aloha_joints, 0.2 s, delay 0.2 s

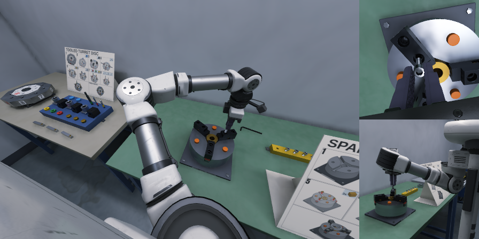R joints -52 109 83 111 70 90 -154, 685 -49 206, 0 0 -100, -100 -7 0, 15. Torso joints 668. Base. Camera 247 29 613, 67 25 -70, 35 -94 0
[-0.910, 1.900, 1.445, 1.934, 1.216, 1.565, -2.688, 0.14, 0.668, 0.000, 0.000, 0.000]

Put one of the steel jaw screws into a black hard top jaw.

[-0.912, 1.895, 1.449, 1.938, 1.222, 1.559, -2.688, 0.00, 0.668, 0.000, 0.000, 0.000]
